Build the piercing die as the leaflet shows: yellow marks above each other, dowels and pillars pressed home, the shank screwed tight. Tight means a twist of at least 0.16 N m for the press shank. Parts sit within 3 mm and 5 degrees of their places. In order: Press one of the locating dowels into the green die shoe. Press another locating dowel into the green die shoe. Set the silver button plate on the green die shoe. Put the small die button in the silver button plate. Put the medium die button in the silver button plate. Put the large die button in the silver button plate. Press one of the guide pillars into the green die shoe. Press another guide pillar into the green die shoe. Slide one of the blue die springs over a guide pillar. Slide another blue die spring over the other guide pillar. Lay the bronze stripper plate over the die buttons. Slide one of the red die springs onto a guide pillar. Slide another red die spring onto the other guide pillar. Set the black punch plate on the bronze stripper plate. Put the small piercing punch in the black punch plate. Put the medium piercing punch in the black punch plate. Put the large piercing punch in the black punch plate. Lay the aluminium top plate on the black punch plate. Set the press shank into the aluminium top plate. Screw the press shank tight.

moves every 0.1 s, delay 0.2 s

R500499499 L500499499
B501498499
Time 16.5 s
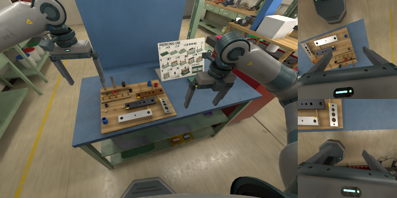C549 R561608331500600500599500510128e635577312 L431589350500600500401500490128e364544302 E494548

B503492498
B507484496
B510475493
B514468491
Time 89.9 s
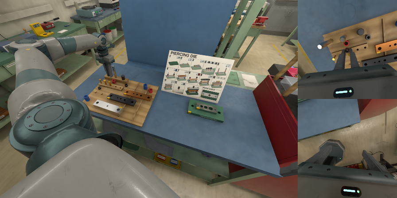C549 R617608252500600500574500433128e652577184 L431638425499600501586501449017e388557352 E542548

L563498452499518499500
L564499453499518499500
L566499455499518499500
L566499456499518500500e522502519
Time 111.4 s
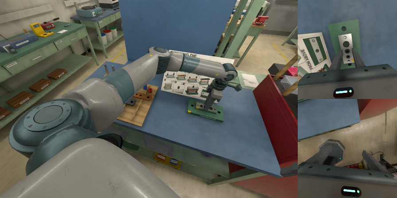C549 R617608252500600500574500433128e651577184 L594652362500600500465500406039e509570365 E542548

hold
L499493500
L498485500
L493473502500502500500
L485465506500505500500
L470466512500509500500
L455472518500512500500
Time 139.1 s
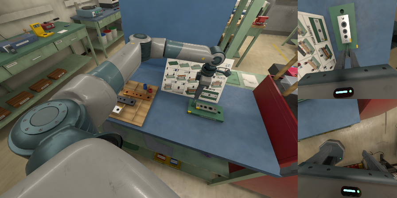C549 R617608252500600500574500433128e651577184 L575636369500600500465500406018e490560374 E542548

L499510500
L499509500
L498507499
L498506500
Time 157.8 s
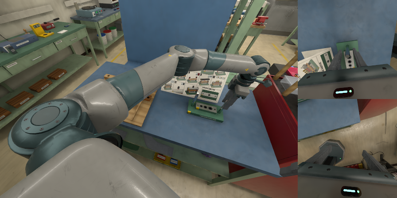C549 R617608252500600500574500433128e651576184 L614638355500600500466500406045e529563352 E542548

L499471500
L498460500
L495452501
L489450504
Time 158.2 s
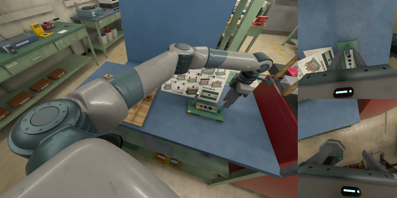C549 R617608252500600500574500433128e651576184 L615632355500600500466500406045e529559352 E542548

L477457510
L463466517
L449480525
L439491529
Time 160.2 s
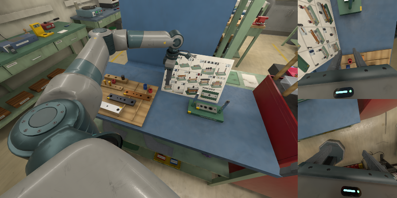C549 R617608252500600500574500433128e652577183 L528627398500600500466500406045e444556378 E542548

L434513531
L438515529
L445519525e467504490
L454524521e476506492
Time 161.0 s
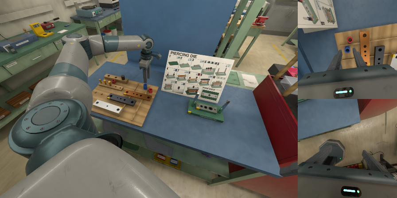C549 R617608252500600500574500433128e652577184 L495640414500600500466500406045e422560373 E542548

L497512501
hold
hold
hold
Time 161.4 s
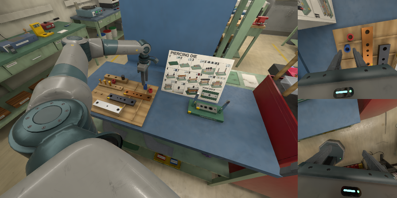C549 R617608252500600500574500433128e652577184 L494645415500600500466500406045e421561372 E542548

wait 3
L501499498
hold
L501499498
hold
hold
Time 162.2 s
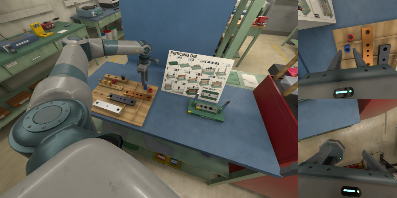C549 R617608252500600500574500433128e652577184 L494646415500600500466500406045e422561372 E542548

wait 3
L500504499
L500510499
L500519499
L500525499
L500524499
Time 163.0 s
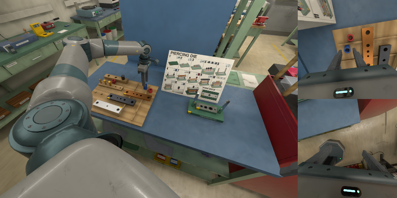C549 R617608252500600500574500433128e652577184 L494648415500600500466500406045e422562373 E542548

L500519498
L500510499
hold
hold
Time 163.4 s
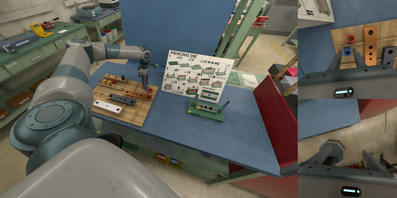C549 R617608252500600500574500433128e652577184 L494655415500600500466500406045e423565373 E542548

hold
hold
L500499499500500500460
L500499499500500500460
L500499499500500500460
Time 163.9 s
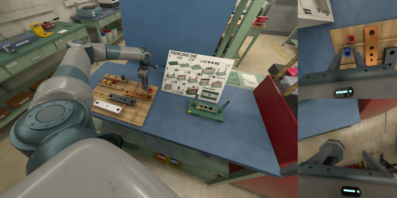C549 R617608252500600500574500433128e652577184 L494656415500600500466500406045e423565373 E542548

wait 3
L500492499
L501484498
L506471495
L513461491
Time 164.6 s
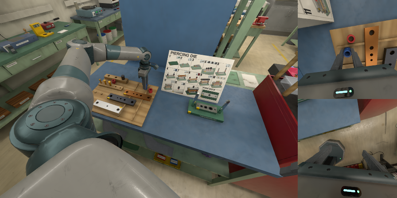C549 R617608252500600500574500433128e652577184 L494655415500600500466500406030e423565373 E542548

L525457485
L536458478
L548463471
L557467467e540490512
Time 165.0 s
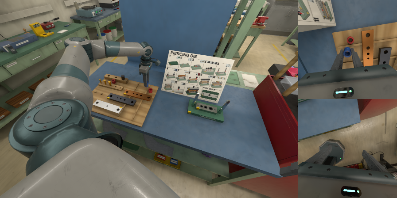C549 R617608252500600500574500433128e652577184 L499644412500600500466500406030e425561373 E542548

L562471464e545489512
L565474463
L565476462
L566477462
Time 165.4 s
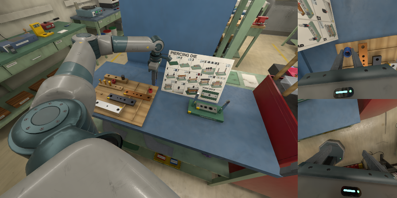C549 R617608252500600500574500433128e652577184 L516634403500600500466500406030e437558377 E542548

L566476462
L566477461
Re500500501 L565477461e563489501
L565477462
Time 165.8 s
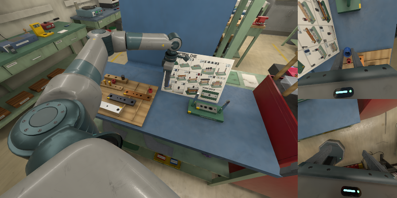C549 R617608252500600500574500433128e652577184 L536628391500600500466500406030e454556379 E542548

L565476463
L563478463500501499500
L557481466
L550486470
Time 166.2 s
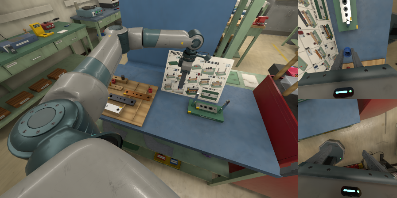C549 R617608252500600500574500433128e652576184 L556621380499600500466500406030e473552378 E542548

L539494476
L530502482
L518508489
L509510494
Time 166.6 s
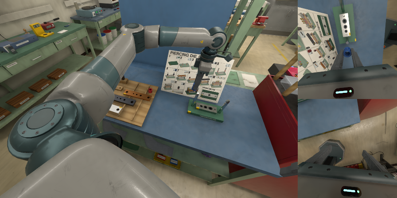C549 R617608252500600500574500433128e651576184 L571617371500600500465500406030e487551375 E542548

L503508497
hold
hold
hold
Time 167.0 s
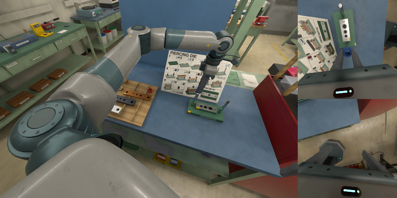C549 R617608252500600500574500433128e651576183 L575620369500600500465500406030e490552374 E542548

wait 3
L498499501
hold
hold
L498499500
hold
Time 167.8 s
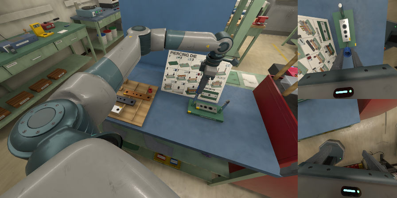C549 R617608252500600500574500433128e651576184 L575620369500600500465500406030e489553375 E542548

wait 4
L498502500
L498506500
L498510500
L499513499
L499519499
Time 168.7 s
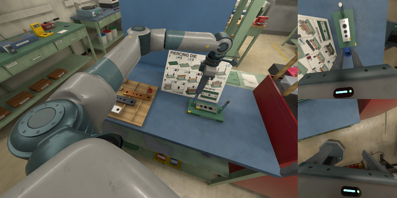C549 R617608252500600500574500433128e651576184 L575621369500600500465500406030e489554375 E542548

L499526499
L499535500
L499542500
L499547500
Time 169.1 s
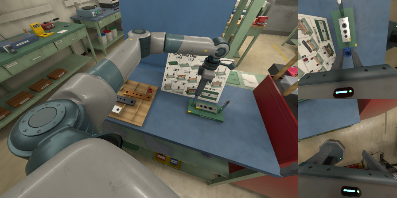C549 R617608252500600500574500433128e651576184 L575628369500600500465500406030e489558375 E542548

L498548499
L498546499e506524496
L498541499e506521496
L499531500
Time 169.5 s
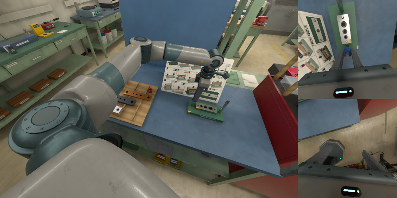C549 R617608252500600500574500433128e651576184 L575642369500600500465500406030e490566374 E542548

L499522500
L499511500
hold
hold
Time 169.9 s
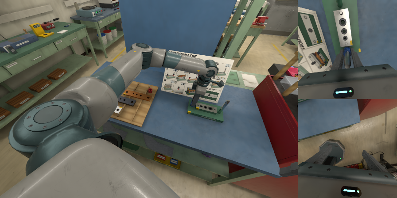C549 R617608252500600500574500433128e651576183 L575653369500600500465500406030e491570373 E542548

hold
hold
L498501500500499500514
hold
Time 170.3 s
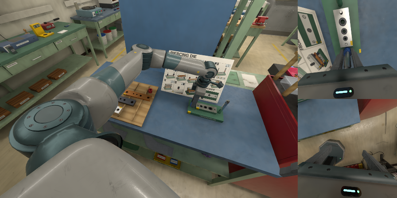C549 R617608252500600500574500433128e651576184 L575653369500600500465500406030e491570373 E542548

L499500500
L499499499500500500500
hold
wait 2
L499492500
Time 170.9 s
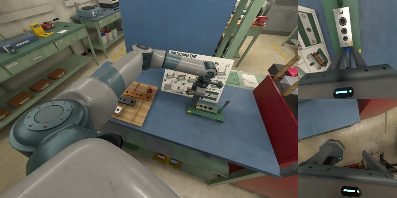C549 R617608252500600500574500433128e651576183 L575654369500600500466500406044e491570373 E542548

L499483500
L499469500
L498458500
L496449500
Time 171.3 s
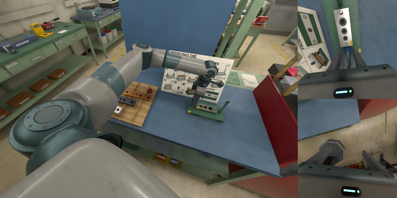C549 R617608252500600500574500433128e651576183 L575650369500600500466500406044e490568373 E542548

L493446500
L488445500
L484446501
L479448501
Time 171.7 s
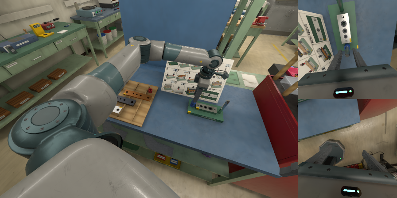C549 R617608252500600500574500433128e651576183 L573634369500600500466500406044e488560375 E542548

L473451502
L467455502
L462459502
L456464503e463479505
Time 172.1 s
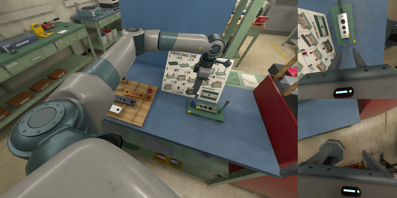C549 R617608252500600500574500433128e651576183 L566619370501600500466501406044e481552377 E542548

L452469503e457484505
L444474504e449488504
L437479504e443491502
L429484505
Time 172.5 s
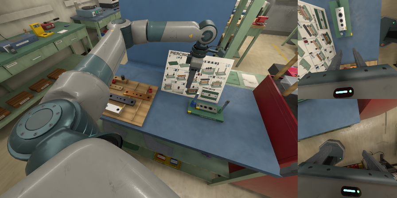C549 R617609252500600500574500433128e651577183 L553609371501600500466501406044e467547379 E542548

L424489505
L421494505
L420499505
L420504505
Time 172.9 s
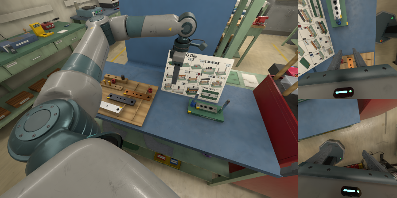C549 R617608252500600500574500433128e652576184 L531604373501600501466501406044e445545378 E542548

L420508505
L421511505
L421513505
L422515505
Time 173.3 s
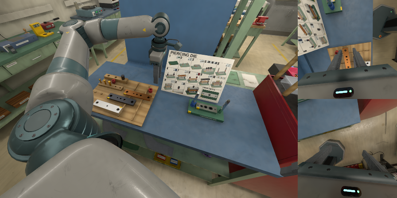C549 R617608252500600500574500433128e652576184 L507606375501600500466501406044e421549372 E542548

L422517505
L423518505
L423519505
L423519504
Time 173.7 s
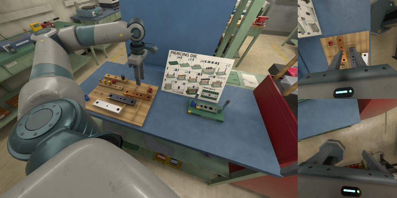C549 R617608252500600500574500433128e652576184 L483611378501600500466500406044e399552361 E542548

L423519504
L423519505
Re500501500 L423519505e454504448
L423520505e459504448
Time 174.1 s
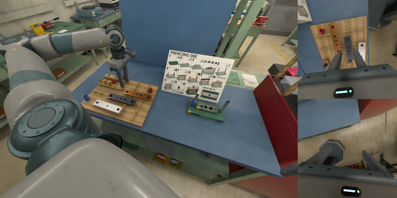C549 R617608252500600500574500433128e652576184 L459618380501600500466500406044e381554346 E542548

L424520504e463505449
L424520504
L423520504
L423519505
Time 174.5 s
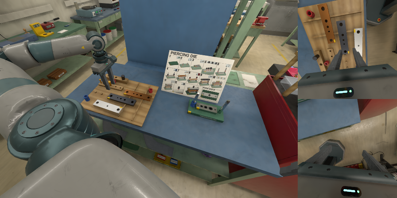C549 R617608252500600500574500433128e652577184 L436625382501600500466500406044e368556330 E542548

L423519505e480501459
L425519504e483502463
L427519504e486504467
L435520503
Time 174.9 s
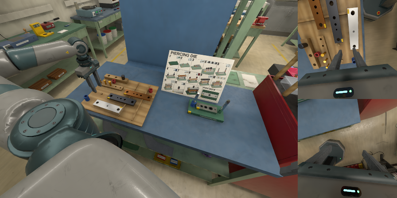C549 R617608252500600500574500433128e652577184 L412631384501600500466500406044e361556316 E542548

L444522503
L457525502
L468527501
L480524500
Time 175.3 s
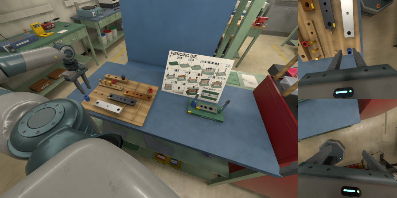C549 R617608252500600500574500433128e652577184 L394639385501600499466500406044e358557309 E542548

L489519500
hold
L499505499
hold
